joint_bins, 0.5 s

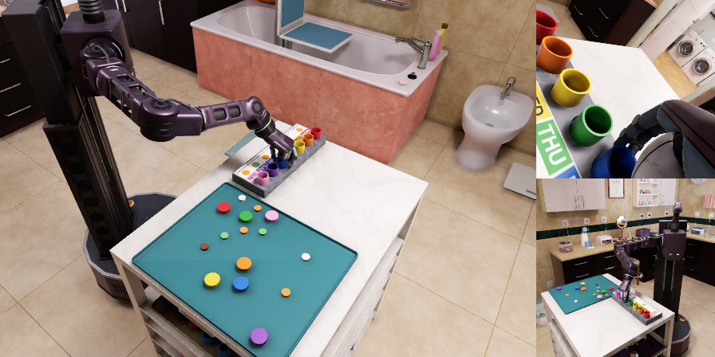R joints 83 62 -96 92 -129 58 -113, 570 -338 58, 1 0 -100, 93 -37 1, 28, tips 12 16 105, 20 57 106, 5 56 105, -9 36 47, -18 35 43. Torso joints 626. Base. Camera 365 -1249 823, 13 73 -67, 99 -16 1

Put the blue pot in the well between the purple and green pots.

136 130 131 131 136 137 121 172 128 105 130 129 149 130 127 147 130 128 128 130 129 126 130 128 128 128 128
